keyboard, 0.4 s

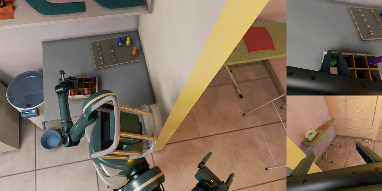R 387 949 123, 65 33 68, 71 5 -71, 110. L -401 1351 741, 4 67 74, 100 0 -6, 16. Base. Camera 1433, 6 91 42, 100 -6 0

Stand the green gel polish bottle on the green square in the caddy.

L> f1 z16
